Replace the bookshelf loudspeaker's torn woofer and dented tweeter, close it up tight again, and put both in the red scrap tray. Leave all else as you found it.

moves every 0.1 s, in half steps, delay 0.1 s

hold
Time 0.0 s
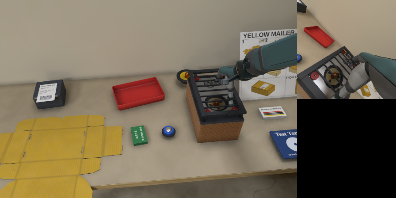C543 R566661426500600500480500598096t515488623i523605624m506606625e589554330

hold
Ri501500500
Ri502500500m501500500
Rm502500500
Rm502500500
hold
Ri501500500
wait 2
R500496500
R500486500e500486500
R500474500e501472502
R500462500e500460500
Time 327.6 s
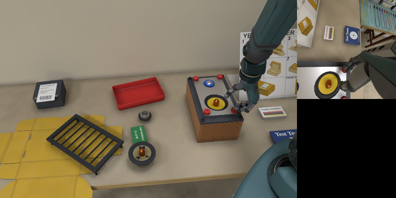C543 R573667420451580535565560454037t515521625i524573625m507573626e577531369

R500500494500378500500
R501500494500380500500
R501500494500380500500
R501500494500378500500
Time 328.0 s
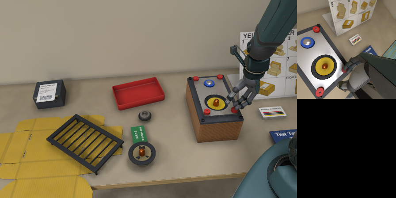C543 R573667416444580477574560530036t515521625i524573625m507573625e579532371

R503500497500380500500
R505500497500380500500
R507500498500380500500
R507500498500380500500
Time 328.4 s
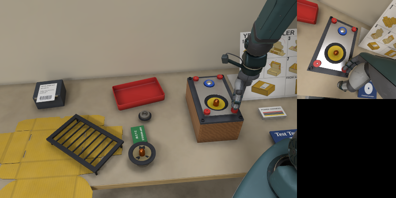C543 R575667414477580444531560573036t515521625i524573625m507573625e579534373

R506500500500378500500
R506500501500378500500
R505500503500380500500
R503500505500380500500
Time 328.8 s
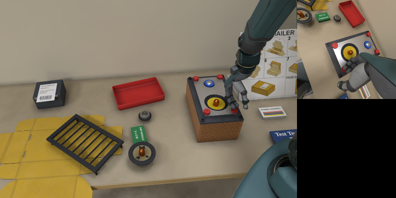C543 R578667414534580450455560566036t515521625i524573625m507573625e577535374

R503500505500378500500
R503500505500380500500
R500502506500380500500
R499504506500380500500
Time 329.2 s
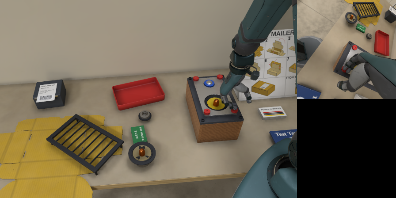C543 R580667417560580496420560506036t515521625i524573625m507573625e574534373

R501510504500406500500
R503518503500452500500
R504520501500514500500
R502512499500574500500m500501501
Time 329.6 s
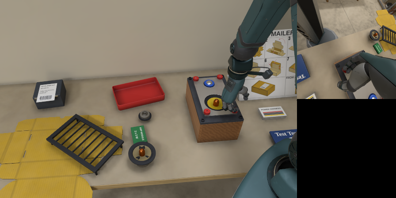C543 R580670419554580527428560465034t515521625i523570624m507571624e573534373

R505508497500610500500i501503501
R505508495500622500500m500504503
R503508495500624500500i501505502m500505503
R502508492500624500500i501506502m499506503
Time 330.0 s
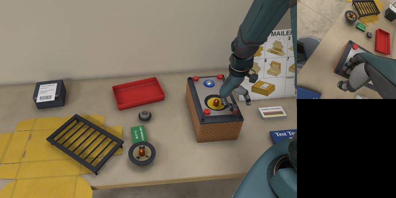C543 R580670417559580488422560516033t515521625i524569624m507569624e574536375

R500508492500624500500m499507502
R498508493500624500500i501507501m499507502
R495510495500624500500i501508501m500508502
R495510495498624500500i501509501
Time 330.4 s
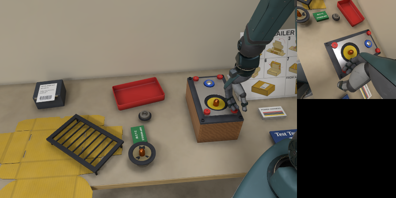C543 R577670414521580444472560575033t515521625i523569625m506569625e577536375

R495510497498624501500m500510503
R492512498498622501500i501510502
R492512500498624501500i501511502m500511503
R494514500498624501500i502512502
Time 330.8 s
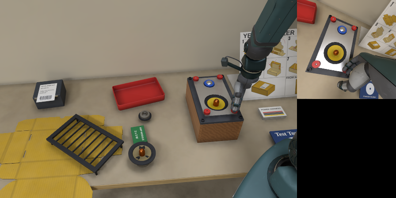C543 R574670414475580446533559574033t515521625i523569625m506569624e579535374

R493514502498624501500m500512503
R493516504498624501500i502514501m501513503
R494516507498624501500m501513503
R496516507496622501500i502515501m501514503
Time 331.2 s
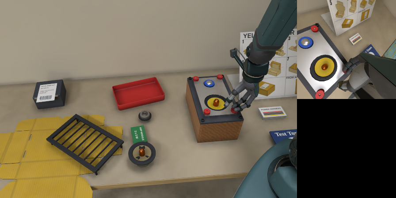C543 R572670417440580493579560512033t515521625i523568625m506569624e579533372

R496516509498624501500i503516502m501515504
R498516510498624500500
R500516508498622500500i503516501m500515504
R502518509500622500500i503516501
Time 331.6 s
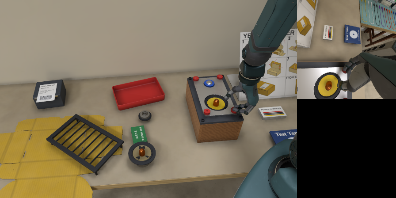C543 R574670420456580541558560445034t515521625i523570625m507571624e577532371

R500518508500598500500i503517501m500514504
R498518508502550500500
R498518508502516500500
Ri502517501m499514505
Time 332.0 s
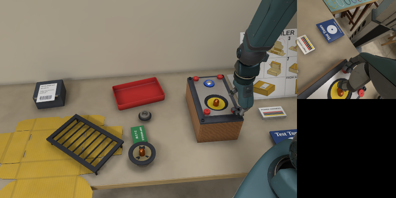C543 R575670421483580557522559423035t515521625i524571625m507572624e575533371

hold
R497512505
R497500505i503517501
R497486505502498500500
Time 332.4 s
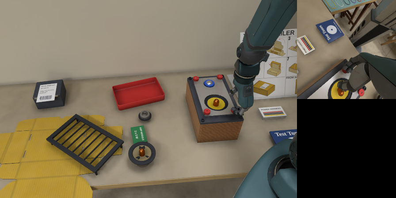C543 R575669421483581557522559422038t515521625i524575626m506575626e575532371

R496474501502492500500i502511500m500509502
R492472498502470500500i501505500m500503501
R488478497502438500500i498491500m500492498
R484488498502412500500i498486500m500489497
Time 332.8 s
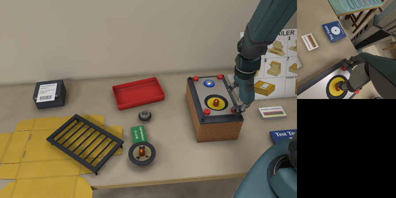C543 R574664422477580555530560426050t515521625i526587626m506585629e575529367

R480496499500396500500i498488499m500490497
R478500497500388500500m500495498
R479500493500386500500
R482500491500384500500i500499500
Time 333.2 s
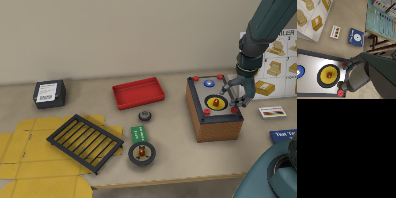C543 R569663420446580526572560465037t515521625i524573626m506573626e575529366

R483500494500384500500
R485502494502384500500
R485500492502384500500
R487500493500386500500
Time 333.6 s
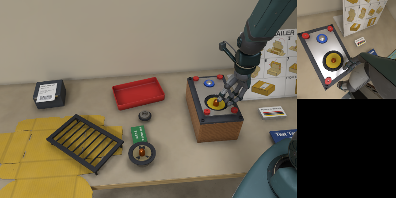C543 R565663416448580471570560539036t515521625i524572626m506573626e575530368

R489500495500386500500
R488502497500386500500
R490500498500384500500
R490500498500384500500
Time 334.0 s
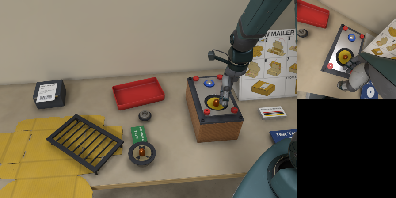C543 R564663414488580441517560578036t515521625i524572626m506573626e573531370

R490500498500386500500
R490500500500386500500
R491500502500384500500
R489500501500386500500
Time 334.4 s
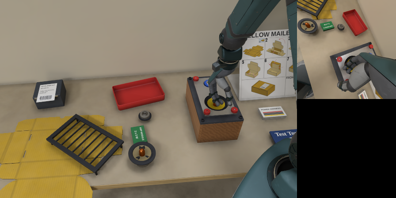C543 R563663414536580452452560564036t515521625i524572626m506573626e569532371

R487500501500386500500
R487500503500386500500
R486500505500384500500
R484500504500384500500
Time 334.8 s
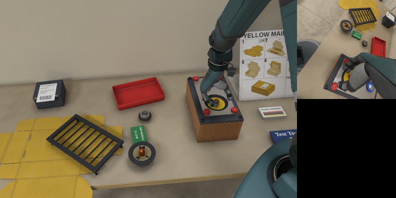C543 R562663416560580496420560506036t515521625i524572626m506573626e565532370

R483500504500386500500
R481500501500386500500
R479500501500384500500
R479502501498386500500
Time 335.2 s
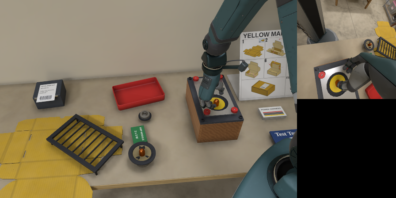C543 R557663419543580543443560444036t515521625i524572626m506573626e562531368

R479504501500390500500
R482510498500406500500
R488516497500436500500
R494518499500464500500
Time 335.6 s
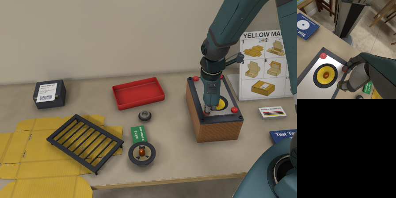C543 R551664420503580560496560420036t515521625i524572626m506573626e561530366

hold
hold
R500500500500500500500
hold
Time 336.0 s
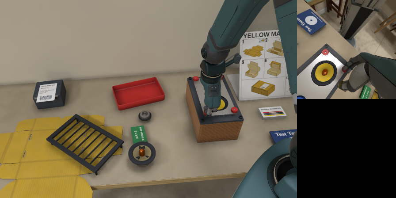C543 R551666419497580560504560420036t515521625i524572626m506573626e560531367

hold
hold
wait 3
R500506500
R500512500500502500500
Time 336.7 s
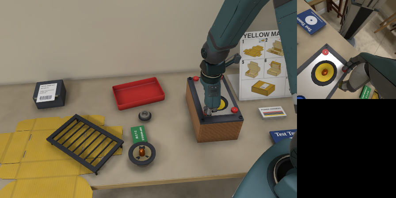C543 R551666420497580560504560420036t515521625i524572626m506573626e560531367

R500518500
R500520502500508500500
R503514503500550500500
R505510503500594500500
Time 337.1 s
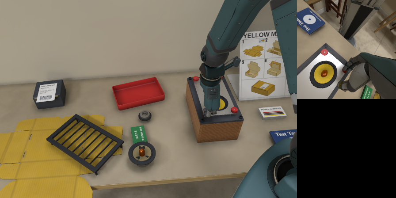C543 R551669419499580560502560420034t515521625i524570625m506571625e560533369

R505508503500616500500i500504501
R508508502502622500500m501504502
R508508500502622500500i501505501
R507508498502622500500i501506501m501505502
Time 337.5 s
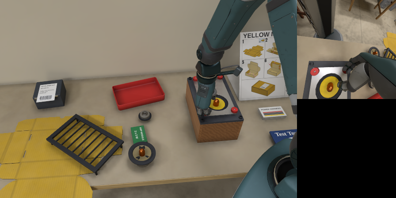C543 R553669418541580544446560441033t515521625i523569625m506570624e559535371

R505508497500622500500i501506501m500506502
R505508495500622500500i501507501m500506502
R503508495500624500500m500507502
R501508494500622500500i501508501
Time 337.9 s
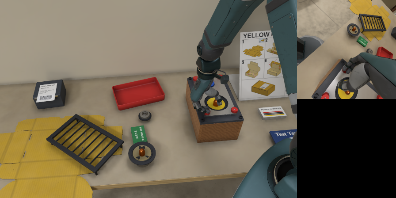C543 R554669415560580495420560506034t515521625i524570625m507570624e560536373

R500508494500620500500
R500510494500622500500i501509501m500508503
R497510495500624500500
R497508495498622500500i501510501
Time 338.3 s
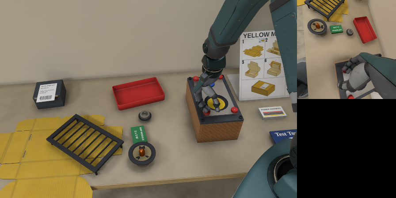C543 R553669412534580451454560566034t515521625i524570625m507570624e562536374

R497508497498622500500m500509503
R494510499498622500500i501510501m499509503
R494510500498622500500m499510503
R494510500498624500500i501511501
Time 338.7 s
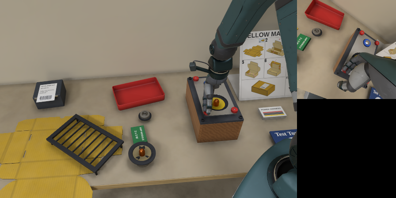C543 R550669412489580441514560579034t515521625i524570625m507570625e565535373

R495510503498624500500i502511501m500511502
R497510503498622500500i502511501
R497510505498622500500m500512502
R499510506498622500500i502512502
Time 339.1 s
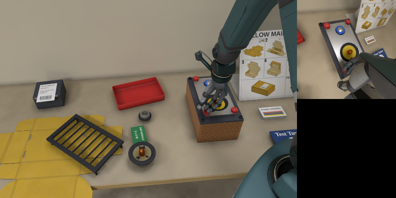C543 R547669414444580478574560531035t515521625i523571625m506571625e565533371

R499510506498622500500
R500510506498622500500m500512503
R502512507500622500500
R503510505500614500500i503512501
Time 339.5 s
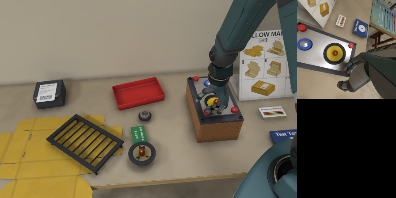C543 R547669418447580529570560462036t515521625i523571626m506572625e563532369

R502498500500574500500
R502488499500520500500
R501490496500456500500i502509500
R500496494500406500500m500503501
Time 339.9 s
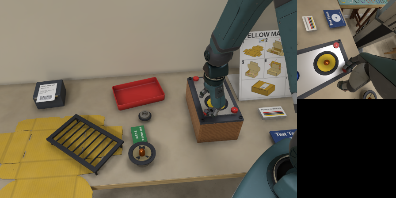C543 R549667419469580552541560432043t515521625i525578626m506579627e561531368

R497500495500384500500i500500499m500498500
R497500497500378500500i499497500m500493499
R497500495500378500500i498493500m500492498
R500500494500380500500i498490500m500493498
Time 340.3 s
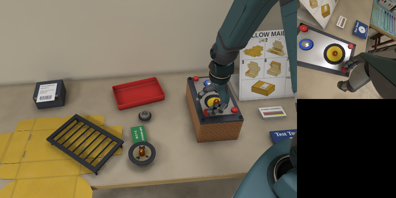C543 R547667417442580515577560480045t515521625i526583626m506579627e564531368

R499500496500378500500i498489499
R501500496500380500500i499495499
R503500495500380500500
R505500495502380500500
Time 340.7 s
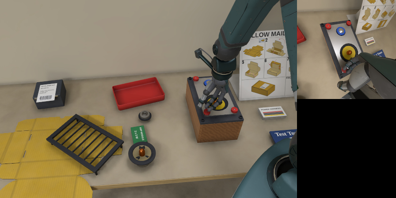C543 R548667414452580464564560547036t515521625i524572625m506573626e565532370

R505500497502380500500
R505500497500378500500
R506500500500380500500
R506500501500380500500
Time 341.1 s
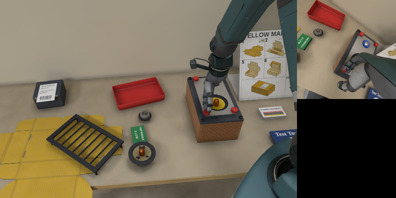C543 R550667412498580440503560580036t515521625i524572625m506572626e564534372

R503500503500378500500
R503500503500388500500
R504500501500430500500
R502500500500474500500
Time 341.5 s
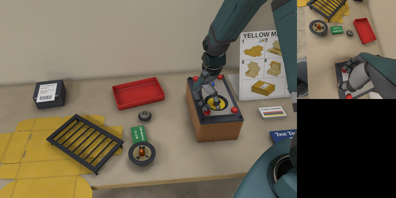C543 R553667413545580460441560554036t515521625i524572625m506572626e562535372

hold
hold
R501500502500452500500
R503500503500402500500
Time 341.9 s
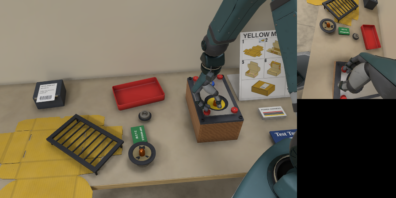C543 R554667413549580465435560546036t515521625i524572625m506572626e561535372

R501500504500380500500
R499500506500380500500
R499500506500380500500
R499500506500380500500
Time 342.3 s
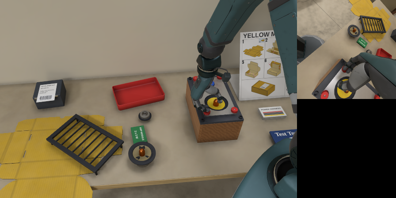C543 R554667416559580511421560486036t515521625i524572625m506572626e559534371

R497500503498378500500
R495500503498380500500
R495504503500380500500
R495506503500388500500
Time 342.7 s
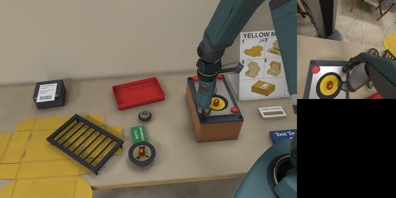C543 R553667419529580553462560429036t515521625i524572625m506572626e559533369

R497514503500428500500
R499520504500482500500
R501516502500546500500
R505508503500594500500
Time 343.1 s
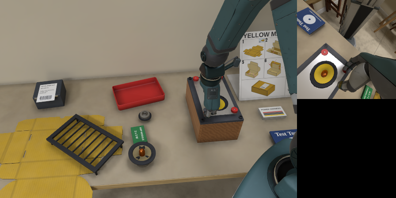C543 R551669419498580560503560420035t515521625i523571625m506571625e560533370

R506508501500618500500i501504501m500504501
R506508501502622500500
R506506500502624500500i501505502m501506502
R507508498502624500500i501506502
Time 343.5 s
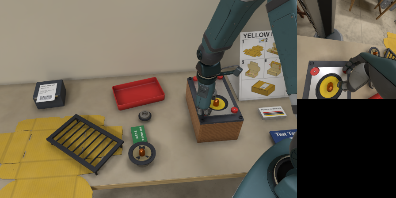C543 R553670418541580544446560441033t515521625i523569624m506569624e558535371

R505508495500624500500i501506501m500506502
R505508495500622500500i501507501
R503508495500624500500i501508501m500507503
R502508492500624500500i501508501m500507503
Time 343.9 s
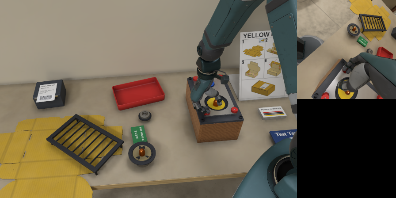C543 R554669415560580496420560505034t515521625i524569625m507570624e560536373

R500510494500624500500i501509501m500508503
R498510493500622500500
R497510495500624500500i501509501
R497510497498624500500i501510502m500509503
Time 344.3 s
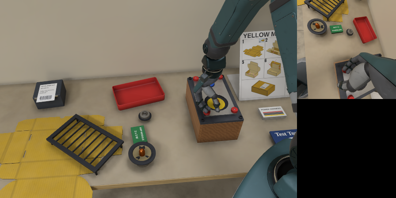C543 R553669412534580451454560566034t515521625i524570625m506570625e562536374

R494508499498624500500m500510503
R494510499498624500500i501511501
R494510500498624500500
R493510502498624500500i502512501m500511503
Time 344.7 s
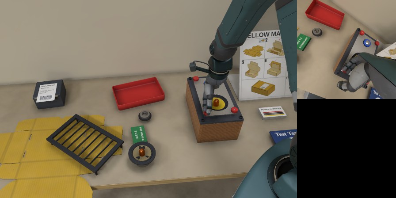C543 R550669412490580442513559579034t515521625i523570626m506570625e564535373

R495510503498624500500
R497510505498624500500i502512501m500511502
R497510505498622500500m500512502
R498510508498624500500i502512501
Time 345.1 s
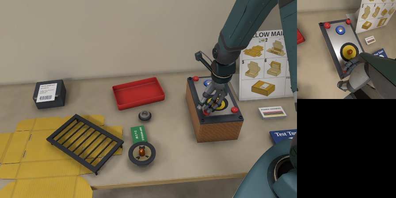C543 R547669414444580478574560531035t515521625i524571625m506571625e565533371

R500510506498624500500i502512501
R500512506498622500500i502513501
R502512507498622500500m500512503
R503510505500616500500
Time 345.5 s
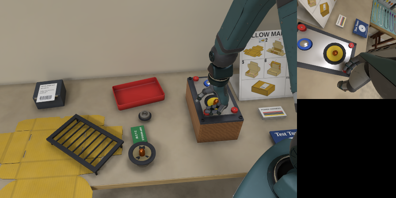C543 R547669417444580523574560470035t515521625i524571625m506572625e563532370

R504498501500574500500
R502488499500522500500
R501490494500458500500
R500496494500406500500i501504500m500504500
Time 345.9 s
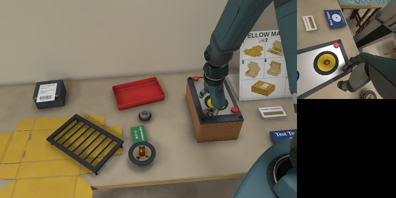C543 R549668419469580551541560432043t515521625i525579626m506579627e561531368

R497498495500384500500i500499500m500499500
R497500497500380500500i500497500m500496499
R499500496500378500500i499493500m500492498
R500500494500380500500i499492499m500492498
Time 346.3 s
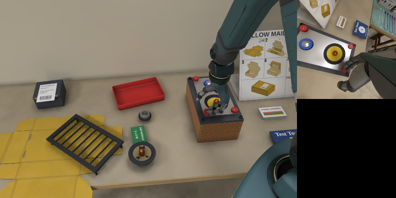C543 R547667417444580521575560471046t515521625i525582626m506582628e564531368

R501500494502380500500i499493499
R501500496500388500500
R501500496500428500500
R500500498
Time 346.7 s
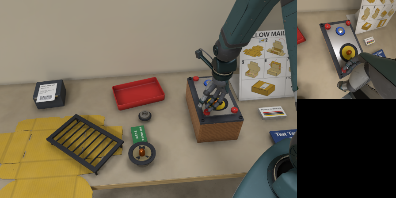C543 R548667414451580465565560546037t515521625i524573625m506573625e565532370

hold
R500500500500500500500
hold
R500500500500492500500
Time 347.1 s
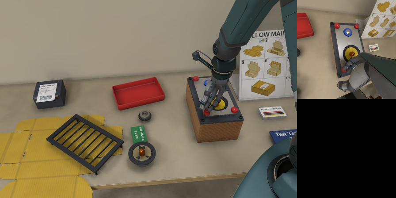C543 R548667413455580460559560554037t515521625i524572625m506573625e565533370

R502500499500452500500
R505500497500406500500
R504500499500384500500
R504502499500380500500
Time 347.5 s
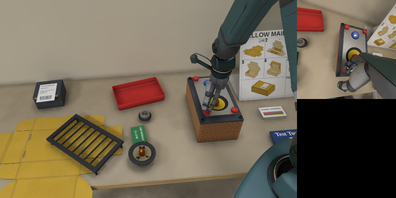C543 R549667412472580447537560571037t515521625i524572625m506573625e565533371

R504500499500380500500
R506500500500380500500
R505500503500380500500
R505500503500378500500
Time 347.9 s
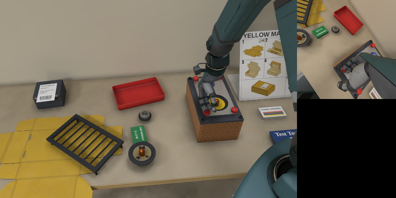C543 R552667412524580445468560573037t515521625i524572625m506573625e563535373

R503500503500378500500
R503500505500380500500
R503500505500380500500
R500500506500380500500
